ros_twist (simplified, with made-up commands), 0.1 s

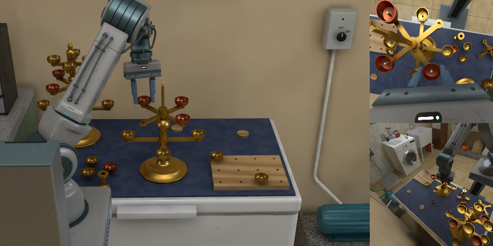R 496 -213 241, -21 -5 -98, -24 97 1, 43. Base. Camera -1047 -278 1019, 87 -4 -49, -4 -100 1

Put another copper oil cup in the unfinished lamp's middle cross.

twist: {linear: {x: 0.001, y: 0.002, z: -0.006}, angular: {x: 0.00, y: 0.00, z: 0.00}}
gripper: {position: 0.055}
cmd_vel: {linear: {x: 0.000, y: 0.000}, angular: {z: 0.00}}
